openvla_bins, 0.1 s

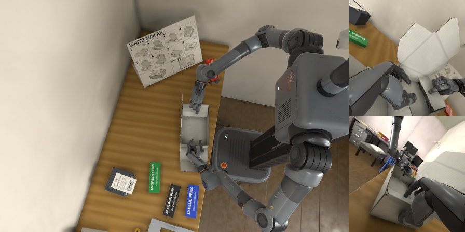R 128 -45 1338, -10 59 80, -28 76 -59, 26, tips 16 18 124, 26 76 125, 6 44 72, -13 41 64. L 119 145 1264, 22 -85 48, 97 13 -20, 14, tips 22 -24 123, 25 -66 124, 6 -44 74, -13 -40 66. Base. Camera 1309, -1 -33 -94

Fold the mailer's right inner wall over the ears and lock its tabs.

128 128 128 128 128 128 27 128 129 128 128 128 128 128 128 128 128 128 128 128 128 127 128 128 128 73 127 129 128 128 127 128 128 128 128 128 128 128 128 128 128
